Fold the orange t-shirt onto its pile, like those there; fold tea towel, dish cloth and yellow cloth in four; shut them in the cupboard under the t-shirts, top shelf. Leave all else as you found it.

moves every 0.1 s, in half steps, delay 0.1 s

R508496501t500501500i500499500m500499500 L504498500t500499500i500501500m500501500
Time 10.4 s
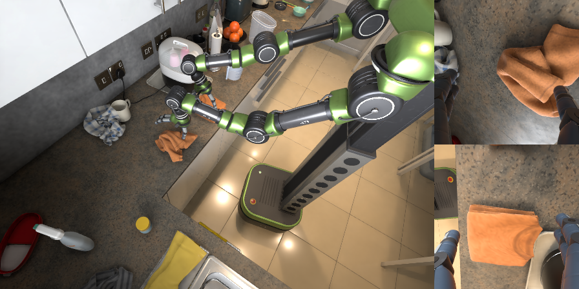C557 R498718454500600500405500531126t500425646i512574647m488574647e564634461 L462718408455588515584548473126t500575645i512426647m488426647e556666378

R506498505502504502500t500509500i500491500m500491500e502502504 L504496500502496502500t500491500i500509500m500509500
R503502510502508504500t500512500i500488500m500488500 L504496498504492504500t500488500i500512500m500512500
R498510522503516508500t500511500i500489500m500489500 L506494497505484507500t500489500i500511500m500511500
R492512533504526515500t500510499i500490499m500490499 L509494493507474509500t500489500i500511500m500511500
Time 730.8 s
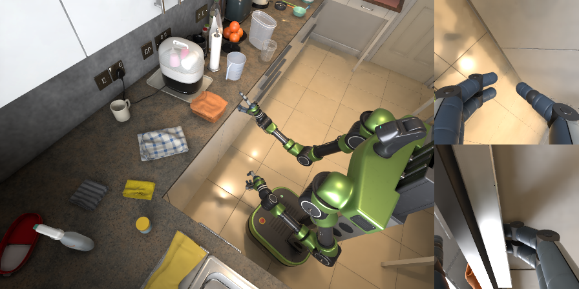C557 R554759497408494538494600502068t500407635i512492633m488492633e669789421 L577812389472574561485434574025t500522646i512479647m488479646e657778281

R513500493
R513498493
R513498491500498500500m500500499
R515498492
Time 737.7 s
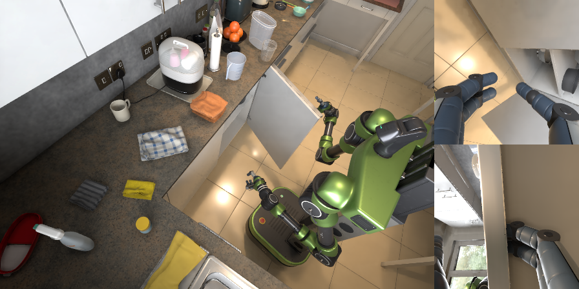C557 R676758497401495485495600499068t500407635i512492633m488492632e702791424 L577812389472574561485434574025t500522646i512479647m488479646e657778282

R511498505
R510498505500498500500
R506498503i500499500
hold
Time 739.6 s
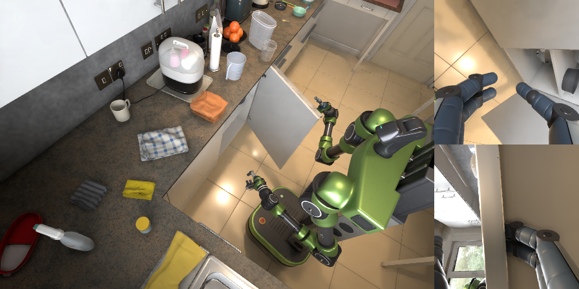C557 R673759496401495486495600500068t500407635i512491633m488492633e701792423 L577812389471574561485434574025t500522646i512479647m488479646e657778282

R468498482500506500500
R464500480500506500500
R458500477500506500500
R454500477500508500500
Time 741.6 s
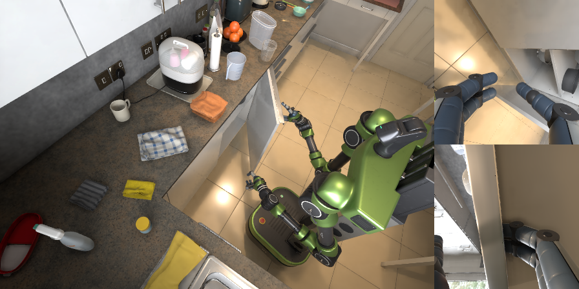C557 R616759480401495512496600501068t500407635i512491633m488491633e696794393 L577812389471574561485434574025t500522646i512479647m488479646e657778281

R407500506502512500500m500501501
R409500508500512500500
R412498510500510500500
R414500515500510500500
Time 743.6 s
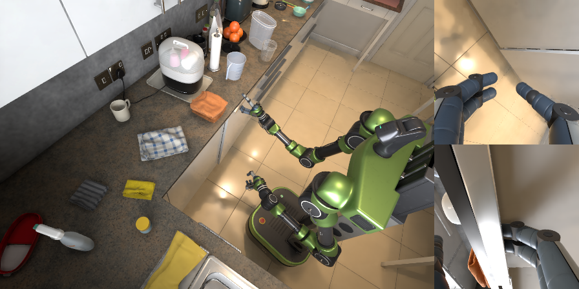C557 R557759495407495536495600502069t500407635i512492633m488493633e673791419 L577812389472574561485434574025t500522646i512479647m488479646e657778281

R487496507m500493494
R491496505m500495497
R494496503500502500500m500497500
R496496504m500502504
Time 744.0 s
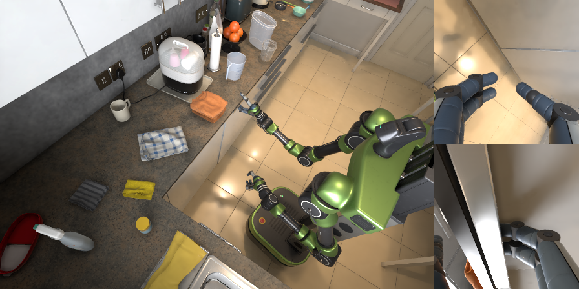C557 R554759497407495537496600502066t500407635i512492633m488488629e670790420 L577812389472574561485434574025t500522646i512479647m488479646e657778281

R496498504m500506507
R496498502m500509507
Rm500506503
Rm500500498
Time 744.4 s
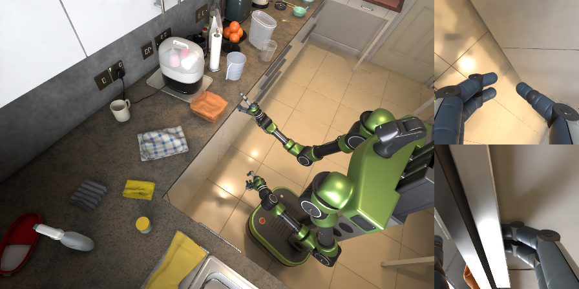C557 R553759497407495538496600502069t500407635i512492633m488493636e669789421 L577812389472574561485434574025t500522646i512479647m488479646e657778281

Rm500497497
Rm500497497
hold
R502502500
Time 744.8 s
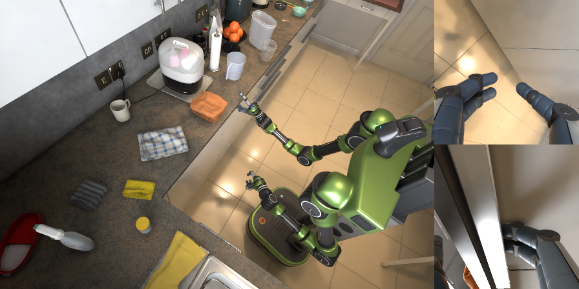C557 R553759497407495538496600502069t500407635i512492633m488493634e669789421 L577812389472574561485434574025t500522646i512479647m488479646e657778281

R502508500
R502516500
R504522500
R506524499
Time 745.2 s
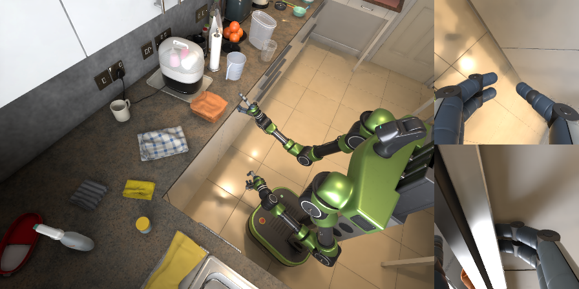C557 R553761497407495538496600502068t500407635i512492633m488492633e669789421 L577812389472574561485434574025t500522646i512479647m488479646e657778281

R511522495
R515516490
R522508486
R526504483
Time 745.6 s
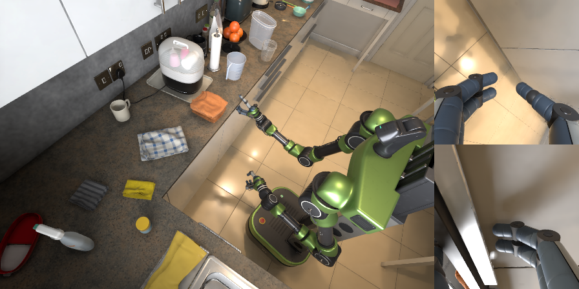C557 R555765497407495538496600502068t500407635i512492633m488492633e671790420 L577812389472574561485434574025t500522646i512479647m488479646e657778281

R528502481
R528500481
R528502481
R524500485
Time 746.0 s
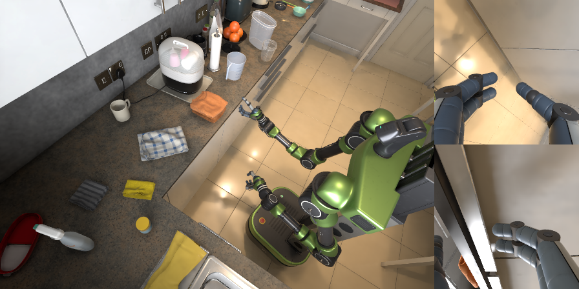C557 R560766494407495538496600502068t500407635i512492633m488492633e675792417 L577812389472574561485434574025t500522646i512479647m488479646e657778281

R519500488
R511498493
R507500495
hold
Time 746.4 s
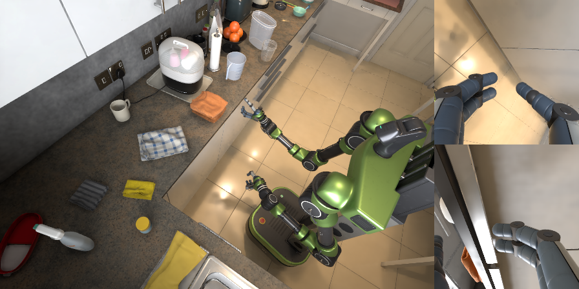C557 R563766492407495538496600502068t500407635i512492633m488492633e678793414 L577812389472574561485434574025t500522646i512479647m488479646e657778282

hold
hold
B498500500
B489497500
B473493500
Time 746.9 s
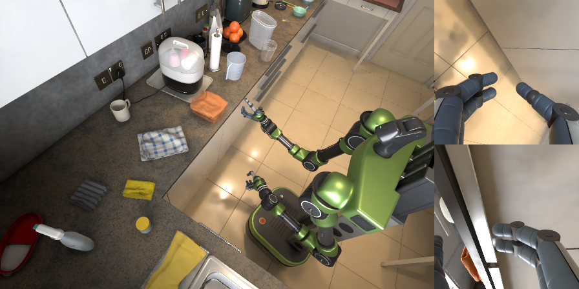C557 R563766491407495538496600502068t500407635i512492633m488492633e678793414 L577813389472574561485434574025t500522646i512479647m488479646e657778281

B459489500
R511492495502500502500 B451487500
B451487500
R498502504 B457489500
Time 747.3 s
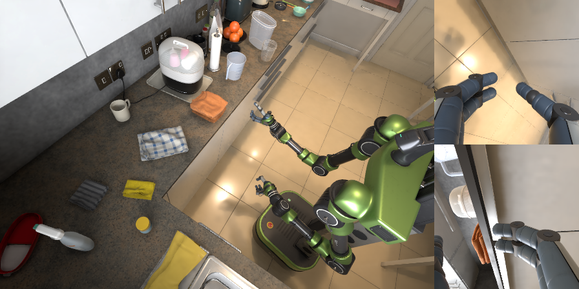C557 R580766482407495538495600503068t500407635i512492633m488492633e693793406 L594812380471574561485434573025t500522646i512479647m488479646e671777274

B471492500
B488497500
hold
hold
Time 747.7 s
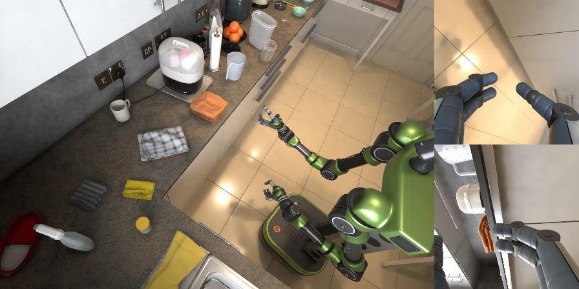C557 R590765477408494538495600503068t500407635i512492633m488492633e704793400 L604812375471574561485434573025t500522646i512479647m488479646e683778268

hold
hold
hold
hold
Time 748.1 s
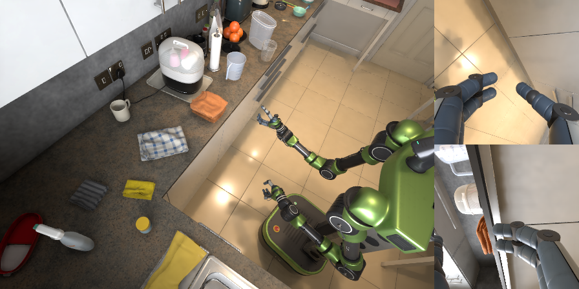C557 R588766478408495538495600503068t500407635i512492633m488492633e703793400 L603812375472574561485434574025t500522646i512479647m488479646e682778268

hold
hold
hold
hold
Lt500520500i500516496m500515497
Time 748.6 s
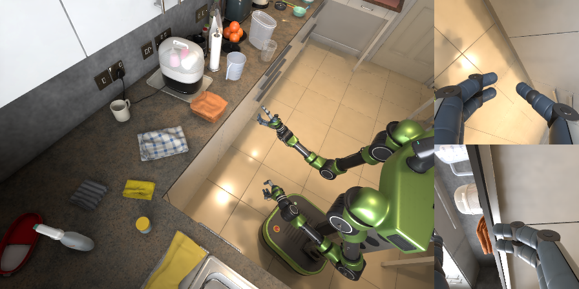C557 R588766478408495538495600503068t500407635i512492633m488492633e704793400 L603812375472574561485434574025t500522646i512479647m488479646e682778268

Lt500531503i500519493m500519493
Lt500529501i500519492m500519492
Lt500528498i500517491m500517491
Lt500525496i500512492m500513492
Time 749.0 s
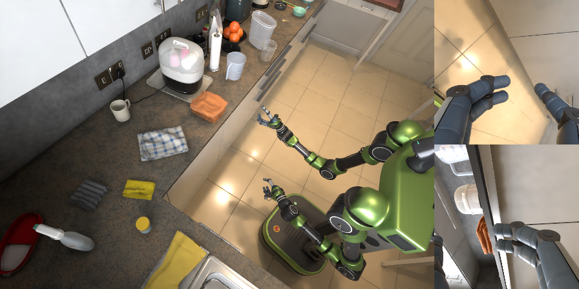C557 R588766478407495538495600503068t500407635i512492633m488492633e704793400 L603812375472574561485434574036t500551648i512498640m488498640e682778268

Lt500520496
Lt500516496m500504497
Lt500513496
Lt500512496
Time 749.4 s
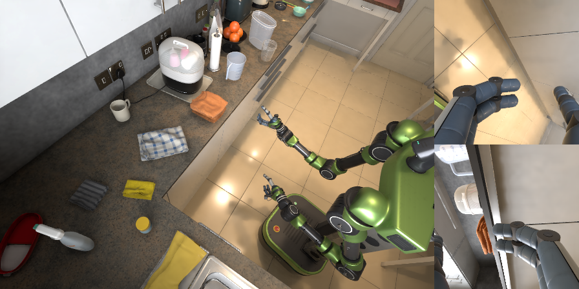C557 R588766478407495538495600503068t500407635i512492633m488492633e704793400 L603812375472574561485434574051t500576643i512508633m488508633e682778268

Lt500511496
Lt500511495
hold
Lt500504497
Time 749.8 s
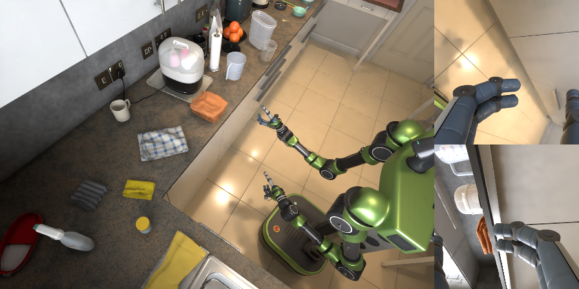C557 R588766478407495538495600503068t500407635i512492633m488492633e704793400 L603812375472574561485434574066t500591637i512508633m488508633e682778268

R502498498t500515508i500523511m500523511 L498500500
R507502491502498498500t500530511i500532514m500532514 L487504509502496502500
R514506483502496496500t500527508m500528511 L470508519502492504500
R523510470503492492500t500519503 L444514534505486507500
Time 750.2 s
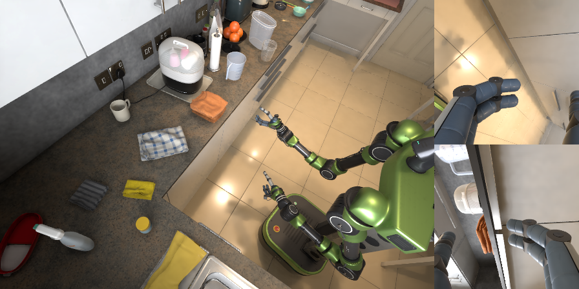C557 R589766477407495537496600503071t500427644i512514644m488515645e704793400 L601813376470574561484434573068t500593635i512508633m488508633e682778268

R531514459505490490500t500513500 L422516548507480507500
R535520454505488489500t500512500 L409514558509478509500
R535522452506488487500t500512500 L407510562511476511500
R535524452504488486500t500512500 L408502564511478511500
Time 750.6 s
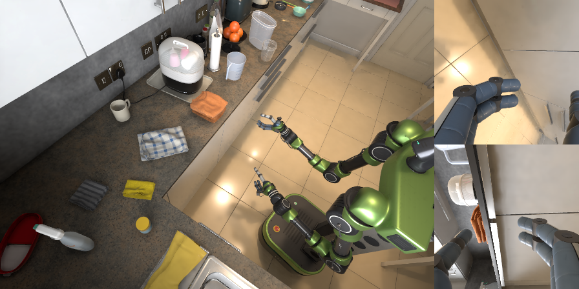C557 R594769470405500531502600506061t500445645i512523647m488524647e709794396 L587816385460570560479430568068t500593635i512508633m488508633e673785275

R538524450504488484500t500512500 L412496569513478513500
R539526452502490484500t500512500 L414486571515478514500
R539526452502490482500t500512500 L417480573515478514500
R539526454500490482500t500512500 L421472574517480514500
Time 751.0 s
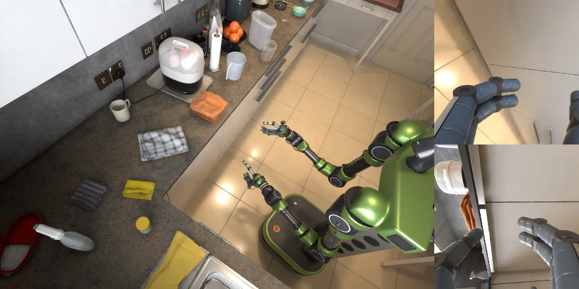C557 R600774462404509525511599508047t500460645i512524647m488524647e716795389 L571815397447561559476423559068t500593635i512508633m488508633e661791286

R539526456500492482500t500512500 L425468574517480514500
R541526458498492482500t500502500i500498500m500498500 L431462575519482512500
R541528458498494482500t500509498i500492498m500492498 L433454575519482514500
R543528458498494480500t500502500i500500499m500499500 L439446578521484514500
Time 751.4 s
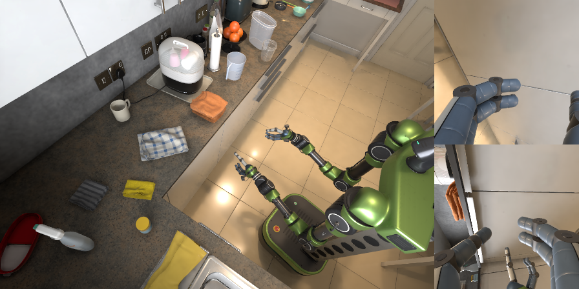C557 R608780454404520520522597508036t500470645i512523647m488523647e723795382 L557809410436551558476415548068t500593635i512508633m488508633e649794299

R543528458496494479500t500511497i500495498m500495498 L443440578521484514500
R542528462496496479500t500501501i500505501m500505501 L451434579523486515500
R544528465494498479500i500504501m500504501 L455430578523486515500
R544526465494498479500 L461424576522488517500
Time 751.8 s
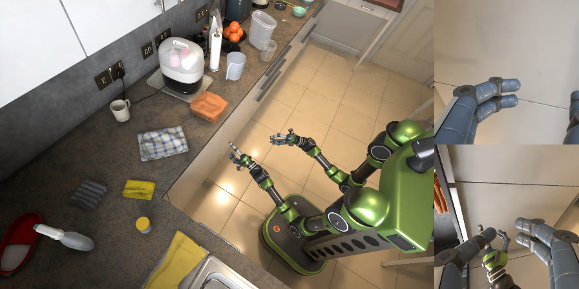C557 R615785447407532517534594507027t500477644i512521646m488521646e729794375 L546798425427537557480408534068t500593635i512508633m488508633e639794313

R546524465494500479500 L466420575524488517500
R546522467494500479500 L472416571524490517500
R546522469494502479500 L478412570525490515500
R545522471492502479500 L483408567525492515500
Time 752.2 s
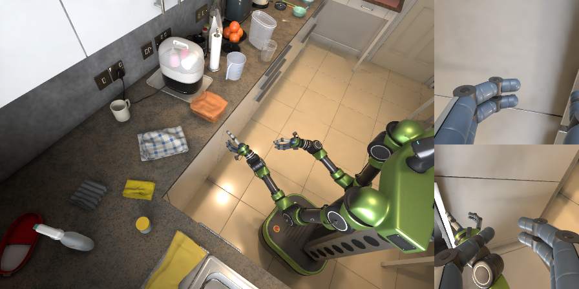C557 R623790441412545516546589504032t500475646i512524646m488523647e735791368 L540784438420521556488403519068t500593635i512508633m488508633e631791327

R545520473492504479500 L489408565525492515500
R539516478494504483500 L494422554521494512500
R530510483495502487500 L498440538515496510500
R517506490497502494500 L500464520510498505500
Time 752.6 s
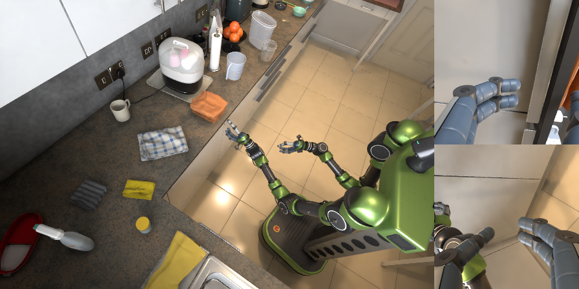C557 R631794437418555516556583499032t500475646i512524646m488523647e739789361 L538768449416507554495400505068t500593635i512508633m488508633e626786341

R509502495
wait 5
L500498498
hold
hold
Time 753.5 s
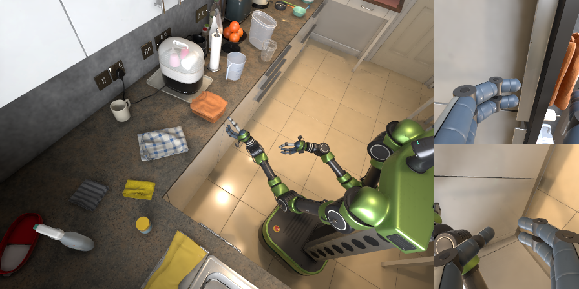C557 R632795436419557516558582498032t500475646i512524646m488523647e740788359 L538765451416504553497400502068t500593635i512508633m488508633e624785344

L500498500
L498498502
L494498503
L492498503
L489498505
L489498505
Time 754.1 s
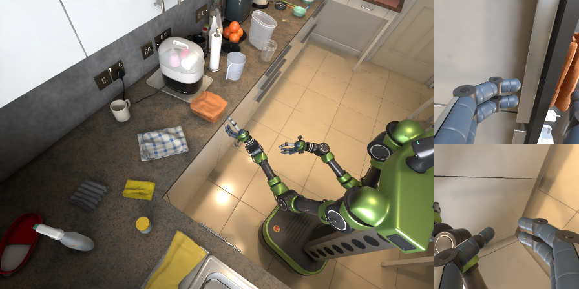C557 R632795436419557516558582498032t500475646i512524646m488523647e740788359 L537765452416504553497400502068t500593635i512508633m488508633e624784345

L489498505
L489498505
L489498507500500502500
L489498507
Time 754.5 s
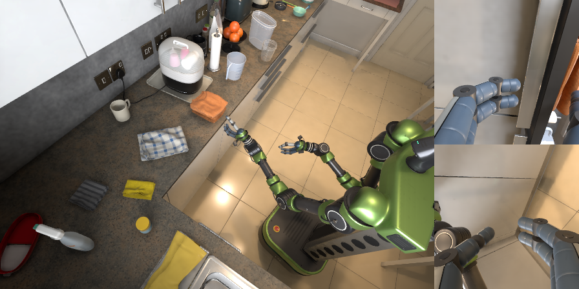C557 R632795436419557516558582498032t500475646i512524646m488523647e740788359 L534765453416504553497400502068t500593635i512508633m488508633e623783346

L489498507
L489498505
L489498505
L489498505
